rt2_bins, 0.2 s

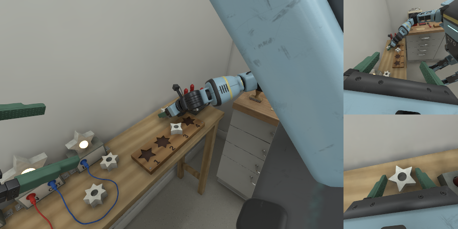R 659 -293 27, 76 -5 -65, -7 -100 0, 77. L 490 210 370, -1 -92 -40, -93 16 -34, 110. Base. Camera 218 255 566, 47 -63 -62, -81 -59 -1

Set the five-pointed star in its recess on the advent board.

0 128 128 128 128 128 128 166 128 128 128 128 128 128 0 128 128 128
